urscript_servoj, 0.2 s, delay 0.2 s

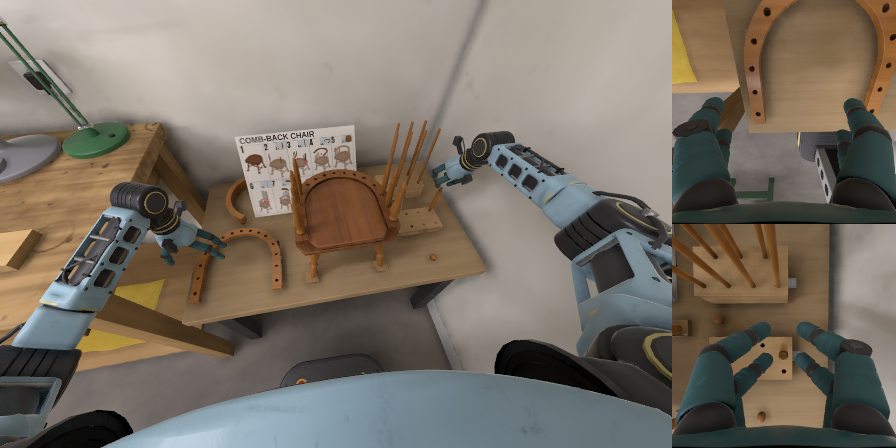R joints 61 52 -66 57 75 -55 89, 639 -452 181, 44 2 -90, 4 -100 0, 24, tips 19 -20 131, 19 20 131, -19 20 131, -19 -20 131. L joints 25 44 -23 95 49 -101 110, 474 332 160, 0 0 -100, 0 -100 0, 112, tips 19 66 131, 19 -66 131, -19 -66 131, -19 66 131. Torso joints 626. Base. Head -8 54. Camera 126 -11 716, 58 -8 -81, -14 -99 0
servoj([1.0688, 0.9133, -1.1468, 0.9885, 1.3155, -0.9653, 1.5616]) # right
rq_move(200) # right
set_thumb([0.019, -0.020, 0.131]) # right
set_index([0.019, 0.020, 0.131]) # right
set_middle([-0.019, 0.020, 0.131]) # right
set_ring([-0.019, -0.020, 0.131]) # right
servoj([0.4430, 0.7631, -0.4067, 1.6501, 0.8609, -1.7689, 1.9249]) # left
rq_move(0) # left
set_thumb([0.019, 0.066, 0.131]) # left
set_index([0.019, -0.066, 0.131]) # left
set_middle([-0.019, -0.066, 0.131]) # left
set_ring([-0.019, 0.066, 0.131]) # left
set_torso([0.626])
set_base([0.000, 0.000, 0.0000])
set_head([-0.1394, 0.9479])

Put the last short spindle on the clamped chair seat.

servoj([1.0412, 0.8882, -1.1478, 0.9517, 1.3145, -0.9279, 1.5480]) # right
servoj([0.4440, 0.7625, -0.4072, 1.6488, 0.8607, -1.7692, 1.9245]) # left
set_base([0.000, 0.000, 0.0002])
